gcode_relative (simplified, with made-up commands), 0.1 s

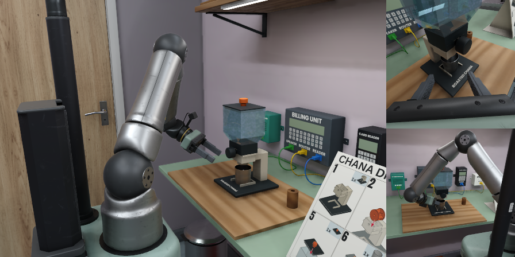R 419 290 122, 60 -61 -52, -71 -71 0, 71. Camera -105 -712 505, 39 89 -24, 91 -41 -3

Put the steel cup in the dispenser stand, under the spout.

M2
